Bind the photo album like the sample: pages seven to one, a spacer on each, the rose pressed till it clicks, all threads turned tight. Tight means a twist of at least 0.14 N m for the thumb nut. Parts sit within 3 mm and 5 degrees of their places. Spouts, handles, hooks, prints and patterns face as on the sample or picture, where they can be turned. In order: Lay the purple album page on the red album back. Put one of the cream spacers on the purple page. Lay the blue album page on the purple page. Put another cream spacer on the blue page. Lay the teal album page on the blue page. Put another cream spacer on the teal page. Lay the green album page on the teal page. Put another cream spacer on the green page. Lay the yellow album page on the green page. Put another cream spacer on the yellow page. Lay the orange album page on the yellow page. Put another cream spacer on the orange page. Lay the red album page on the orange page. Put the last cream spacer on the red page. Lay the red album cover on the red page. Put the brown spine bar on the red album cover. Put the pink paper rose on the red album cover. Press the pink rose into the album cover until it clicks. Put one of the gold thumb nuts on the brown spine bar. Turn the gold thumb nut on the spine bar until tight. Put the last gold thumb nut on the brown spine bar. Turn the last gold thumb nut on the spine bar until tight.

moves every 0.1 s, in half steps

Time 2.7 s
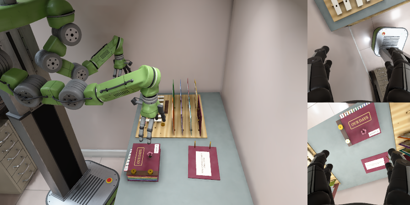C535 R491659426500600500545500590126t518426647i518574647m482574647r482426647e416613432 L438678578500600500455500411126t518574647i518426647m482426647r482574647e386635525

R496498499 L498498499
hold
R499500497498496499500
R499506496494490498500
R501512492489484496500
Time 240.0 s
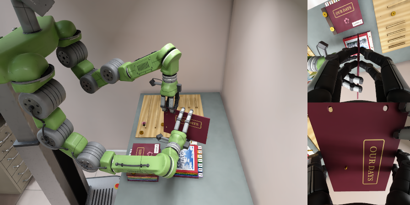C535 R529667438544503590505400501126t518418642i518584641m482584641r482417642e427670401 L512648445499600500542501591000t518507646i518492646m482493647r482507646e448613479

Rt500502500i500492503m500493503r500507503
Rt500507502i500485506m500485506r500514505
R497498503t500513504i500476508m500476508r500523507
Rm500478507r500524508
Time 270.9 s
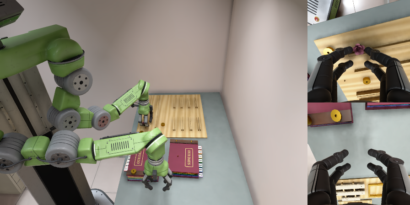C535 R494700386500600500599500485039t518472647i518527646m482526647r482474647e417633379 L477719508500600500533500594024t518520646i518479646m482480647r482521646e425659451

Rt500512500i500488500m500488500r500512500 Lt500498500i500501500m500505500r500496500
Rt500502499i500498499m500498499r500503499 Lt500501500i500499500m500505500r500496500
Rt500505499i500493498m500492498r500508498 Lm500505500r500496501
Rt500504500i500497500m500497500r500503500 Lm500505500r500496501
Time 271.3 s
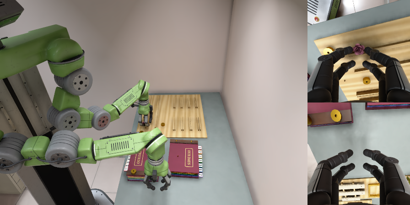C535 R494700386500600500599500485022t518480646i518518646m482518646r482483646e417633379 L477719508500600500533500594025t518520647i518479647m482486647r482517646e425659451

Rt500503500i500497500m500496500r500504500 Lm500505500r500496500
Rt500505498i500493498m500493498r500507498 Lm500505500r500494500
Rt500499500i500501500m500501500r500499500 Li500501500m500505500r500494500
Rt500503499i500497499m500497499r500503499 Lm500505500r500495500
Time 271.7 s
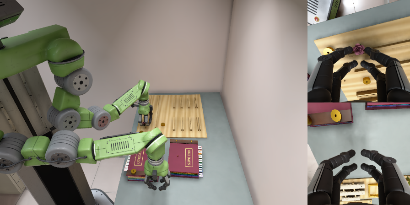C535 R494700386500600500599500485010t518486645i518512645m482511645r482489645e417633379 L477719508500600500533500594025t518520647i518479647m482491647r482511647e425659451

Rt500499502i500502502m500503502r500497502 Lm500505500r500494500
Rt500499500i500500501m500500501r500501500 Lt500498499i500502499m500502499r500498499
Rt500503499i500495498m500494498r500506498 Lt500494499i500508498m500506497r500493497
Rt500501500i500501500m500501500r500499500 Lt500491497i500513496m500511494r500489494
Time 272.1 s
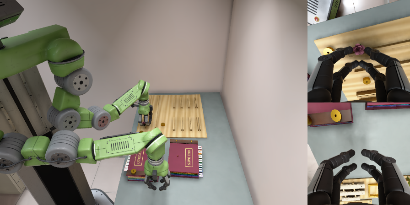C535 R494700386500600500599500485011t518485646i518513646m482512646r482489646e417633379 L477719508500600500533500594023t518519646i518480646m482494646r482508647e425659451

Rr500497501 Lt500490497i500515495m500513494r500487494
Ri500503502
Rm500502501
hold
hold
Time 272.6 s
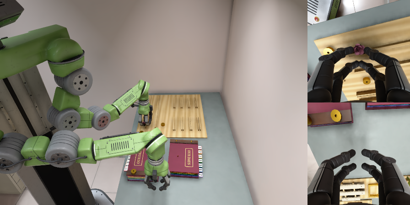C535 R494700386500600500599500485012t518486646i518514647m482514646r482486646e417633379 L477719508500600500533500594020t518518646i518481646m482496646r482507646e425659451

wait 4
L496494501
L496488501
L498480499
L501470498
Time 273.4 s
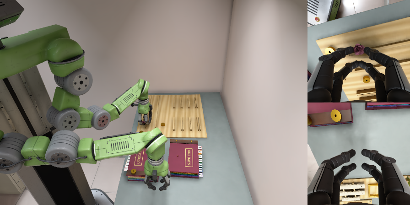C535 R494700386500600500599500485012t518486646i518514647m482514646r482486646e417633379 L477717508500600500533500594020t518518646i518481646m482496646r482507646e425658451

L502458494498496499500
L507452488498490499500
L516454472500478500500
L528462457500464500500
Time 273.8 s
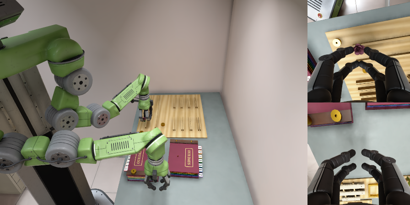C535 R494700386500600500599500485012t518486646i518514647m482514646r482486646e417633379 L479707505500600500525500597020t518518646i518481646m482496646r482507646e425655450

L542476441500450500500
L554490428499438502500
L559496424497434501500
L564500423498432499500
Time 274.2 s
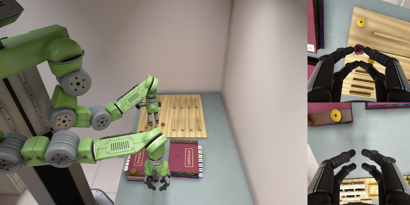C535 R494700386500600500599500485012t518486646i518514647m482514646r482486646e417633379 L491704490499600500481500598020t518518646i518481646m482496646r482507646e427657448

L562500422499432497500
L560500422499432497500
L558500417498430499500
L554500415498430499500
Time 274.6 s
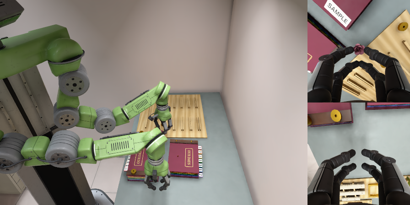C535 R494700386500600500599500485012t518486646i518514647m482514646r482486646e417633379 L504705472499600500435499576020t518518646i518481646m482496646r482507646e434661447

L550498414499430497500
L548498415499430497500
L543498426498438499500
L537498439498448499500
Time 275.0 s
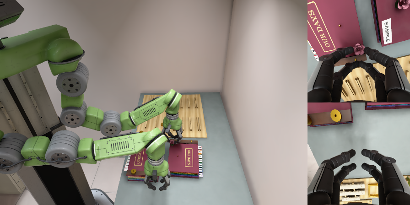C535 R494700386500600500599500485012t518486646i518514647m482514646r482486646e417633379 L515705454499600500406499534020t518518646i518481646m482496646r482507646e442664444

L526498458499464497500
L516498474499478497500
L507498488498488499500
hold
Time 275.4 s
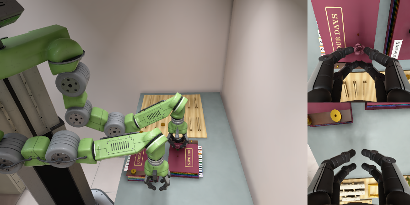C535 R494700386500600500599500485012t518486646i518514647m482514646r482486646e417633379 L520705447500600500401500515020t518518646i518481646m482496646r482507646e446665443

hold
hold
hold
L497500490
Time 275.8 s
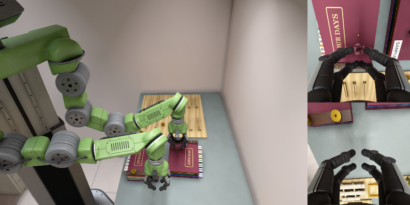C535 R494700386500600500599500485012t518486646i518514647m482514646r482486646e417633379 L520705447500600499401500515020t518518646i518481646m482496646r482507646e446665443

L496502482
L495506477
L494508476
L495506479
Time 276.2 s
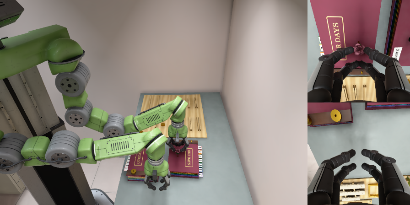C535 R494700386500600500599500485012t518486646i518514647m482514646r482486646e417633379 L519707442500600500401500515020t518518646i518481646m482496646r482507646e445666441

L497504486
L498504495
L498504499
L498504499
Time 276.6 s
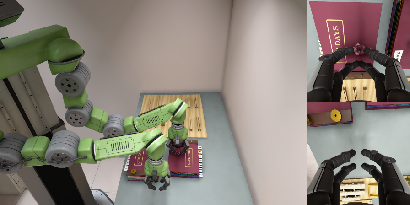C535 R494700386500600500599500485012t518486646i518514647m482514646r482486646e417633379 L520708441500600500401500515020t518518646i518481646m482496646r482507646e445667441

L496504499
L496506501499500502500
L496506501
L498504499
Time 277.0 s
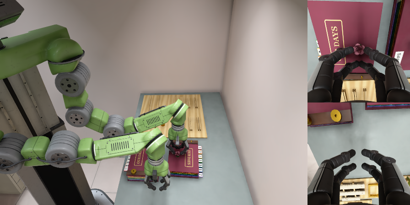C535 R494700386500600500599500485012t518486646i518514647m482514646r482486646e417633379 L519710441499600499401499515020t518518646i518481646m482496646r482507646e445667441

hold
hold
L497498501
hold
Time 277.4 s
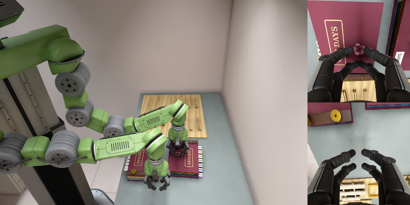C535 R494700386500600500599500485012t518486646i518514647m482514646r482486646e417633379 L519710441499600499401499515020t518518646i518481646m482496646r482507646e445668441

hold
Lt500493497i500510497m500509496r500490496
Lt500497499i500503499m500503499r500497499
Lt500501500i500499500m500499500r500501500
Lt500501500i500499500m500499500r500501500
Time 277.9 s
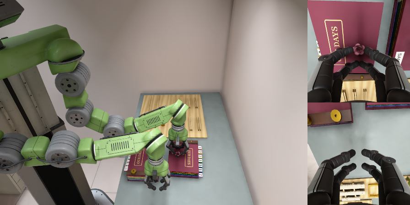C535 R494700386500600500599500485012t518486646i518514647m482514646r482486646e417633379 L519710441499600499401499515023t518519647i518480647m482494646r482508646e445668441

Lt500502500i500498500m500498500r500502500
Lt500502500i500498500m500498500r500502500
Lt500506500i500494500m500493500r500507500
Lt500506500m500486500r500514500
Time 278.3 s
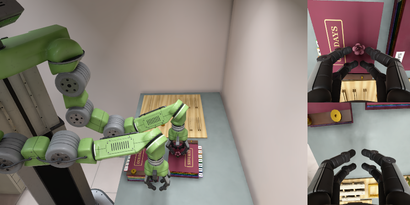C535 R494700386500600500599500485012t518486646i518514647m482514646r482486646e417633379 L519710441499600499401499515031t518523647i518476647m482490646r482512646e445668441

Lt500503500i500497500m500485500
Lt500499500i500501500
hold
hold
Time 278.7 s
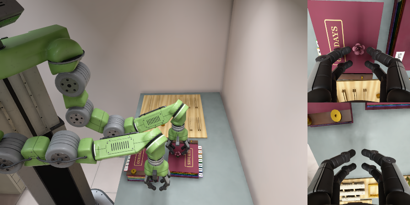C535 R494700386500600500599500485012t518486646i518514647m482514646r482486646e417633379 L519710441499600499401499515031t518524647i518476647m482477646r482523647e445668441

hold
L498496499
L498494499501500498500
Re502500501 L496490499e498490499
L496486501
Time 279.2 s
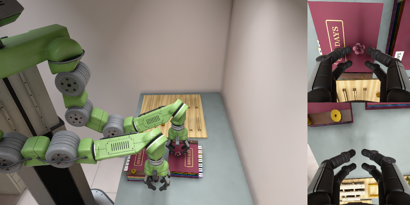C535 R494700386500600500599500485012t518486646i518514647m482514646r482486646e417633379 L519709440500600500401500515031t518524647i518476647m482477646r482523647e445667441

L497486501
L498488499
L498488499501500498500
L498492499
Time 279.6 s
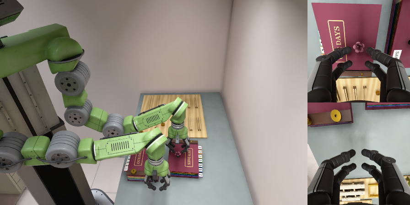C535 R494700386500600500599500485012t518486646i518514647m482514646r482486646e417633379 L519707441500600500401500515031t518524647i518476647m482477646r482523647e445665441

hold
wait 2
Lt500495500i500505500m500504500r500495500
hold
Lt500495500i500505500m500504500
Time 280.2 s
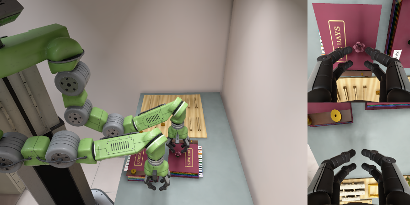C535 R494700386500600500599500485012t518486646i518514647m482514646r482486646e417633379 L520707440500600500401500515025t518520647i518479647m482479646r482520647e445665441

Lt500495500i500505500m500504500r500495500
Lt500495500i500505500m500504500r500495500
Lt500495500i500505500m500504500r500495500
Lt500495500i500505500m500504500r500495500
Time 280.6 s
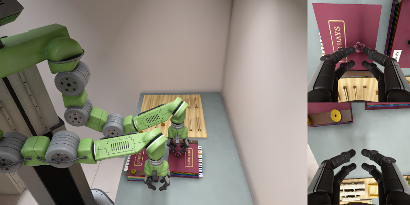C535 R494700386500600500599500485012t518486646i518514647m482514646r482486646e417633379 L520707440500600500401500515014t518514647i518485647m482484646r482515647e445665441

Lt500495500i500505500m500504500r500495500
Lt500495500i500505500m500504500r500495500
Lt500495500i500505500m500504500r500495500
Lt500495500i500505500m500504500r500495500
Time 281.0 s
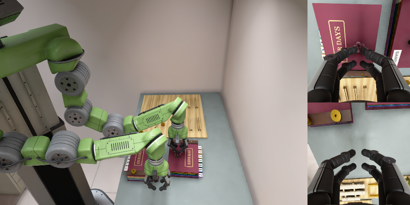C535 R494700386500600500599500485012t518486646i518514647m482514646r482486646e417633379 L520707440500600500401500515002t518509647i518490647m482488646r482510647e445665441

Lt500495500i500505500m500504500r500495500
Lt500497500i500505500m500504500r500496500
Lm500505501
Lm500505500
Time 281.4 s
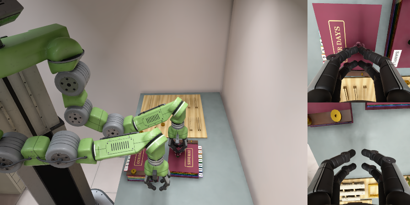C535 R494700386500600500599500485012t518486646i518514647m482514646r482486646e417633379 L520707440500600500401500515000t518506647i518493648m482492647r482506647e445665441

Lt500495498i500507497m500504498r500495498
Lr500494497
Lm500503498
Li500507497m500504498r500494498
L496500499t500495498i500508497m500505498r500494498
L496504499i500507497
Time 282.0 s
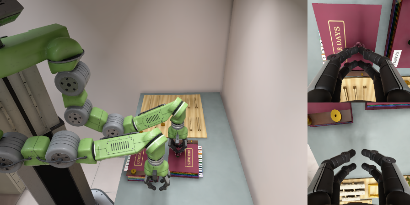C535 R494700386500600500599500485012t518486646i518514647m482514646r482486646e417633379 L519707440500600500401500515000t518505647i518493648m482492647r482505647e445665441

L496508501t500496498r500495498
L496512501i500506497m500504498
L494518500t500487493i500519490m500517491r500483490
L493522502t500477486i500532479m500530481r500469479
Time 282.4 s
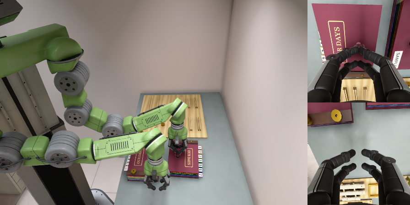C535 R493700386500600500599500485012t518486646i518514647m482514646r482486646e417633379 L519708440501600499401501515000t518505647i518493647m482493646r482504646e445666441

L493524502t500473483i500539473m500536475r500464474
L493528502m500535476
L491530501
hold
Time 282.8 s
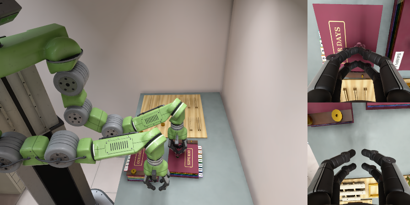C535 R493700386500600500599500485012t518486646i518514647m482514646r482486646e417633379 L519708440502600499401502515000t518503645i518494646m482493646r482503645e445667441

hold
L493524502
L493516502
L496504501
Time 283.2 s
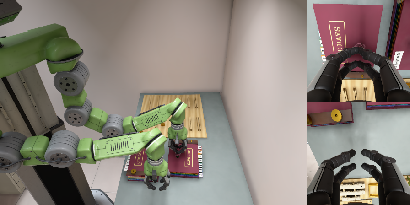C535 R494700386500600500599500485012t518486646i518514647m482514646r482486646e417633379 L520708440501600499401501515000t518503645i518494646m482493646r482503645e445667441

L496494501
L496488501
R496496501 L496486501
hold
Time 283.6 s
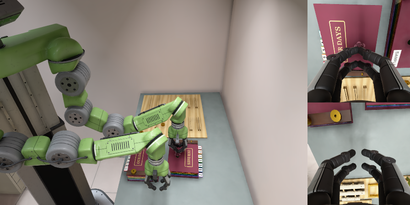C535 R494700386500600500599500485012t518486646i518514647m482514646r482486646e417633379 L519706440500600500401500515000t518503646i518494646m482493646r482503645e445665441

hold
hold
hold
hold
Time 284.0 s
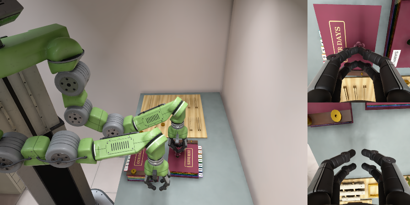C535 R494700386500600500599500485012t518486646i518514647m482514646r482486646e417633379 L519706440500600500401500515000t518503646i518494646m482493646r482503645e445665441

Lt500476484i500537474r500466475
Lt500480487i500532478m500529480r500471479
Lt500497495i500512491m500511492r500491492
Lt500517500i500487499m500488500r500516500
Lt500522500i500477501m500479501r500525501
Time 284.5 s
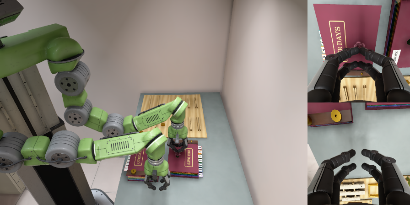C535 R494700386500600500599500485012t518486646i518514647m482514646r482486646e417633379 L519706440500600500401500515003t518511644i518492644m482490644r482508644e445665441

Lt500521502m500479503
Lt500512501i500485502m500486502r500515502
Lt500504501i500495501m500495501
Lt500500501i500499500r500501500
Lt500499500i500501500m500501500
Lr500499500
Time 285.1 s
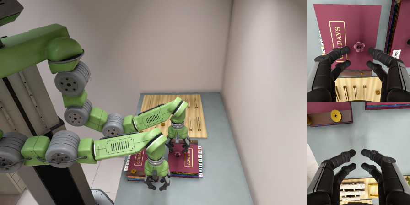C535 R494700386500600500599500485012t518486646i518514647m482514646r482486646e417633379 L519706440500600500401500515037t518527646i518474647m482473647r482527646e445665441

Lt500499500
Lt500499500
Li500501500m500501500r500499500
Lt500499500r500499500
Li500501500m500501500
Lr500499500
hold
R499498504503502499500 L496494501
R503498514507508498500 L495490502
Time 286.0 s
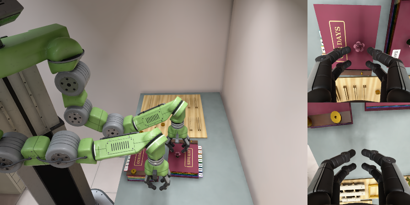C535 R494700387500600502599500484012t518486646i518514647m482514646r482486646e417633379 L519705440500600500401500515034t518525646i518475647m482475647r482525646e445665441

R511498527514516497500 L488488510500496500500
R520498543522526493500 L477486522500492500500
R528500559527534489500 L468486537500488500500
R536500572533542484500 L456490557500482500500
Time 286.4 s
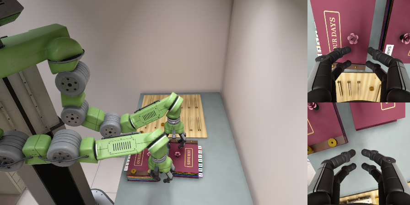C535 R500700398508598518593499463012t518486646i518514647m482514646r482486646e418632379 L514703447500600500400501508034t518525646i518475647m482475647r482525646e441665442

R537500579536544481500 L452492570500480500500
R536500583538546477500 L452496580500476500500
R534506578533544478500 L454498587502474501500
R529512566527538478500 L453500589501476503500
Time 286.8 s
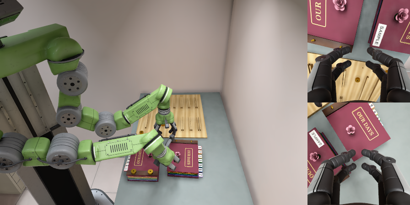C535 R509701416531588535575500434012t518486646i518514647m482514646r482486646e414639382 L504702465501600500401501489034t518525646i518475647m482475647r482525646e434665445

R522520550519528481500 L450500586501476503500
R513530534514518486500 L444498580502478501500
R508532520510512491500 L435498574502478501500
R500532506 L428500570502478501500
